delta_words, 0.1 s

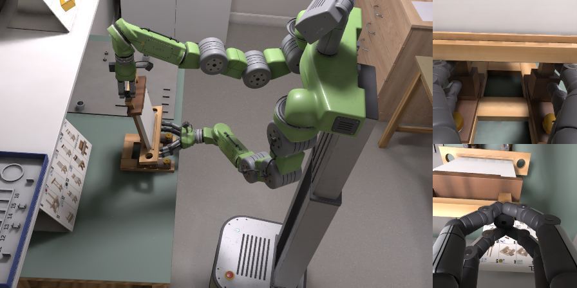R -195 1163 1210, 2 100 0, 10 0 -100, 0, tips 19 -8 145, 18 4 145, -18 7 146, -18 -5 146. L -88 1480 1281, -98 21 -1, -1 0 100, 124, tips 19 70 147, 18 -70 147, -18 -70 147, -18 70 147. Base. Camera 1579, 7 76 65, 100 -10 0

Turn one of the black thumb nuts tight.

R right 0 tipaway 1 cw 29 open 1t500508496i500491496m500488495r500511495 L left 1 tipaway 0 close 1t499499500i500500500m500500500r500501500 B500500500
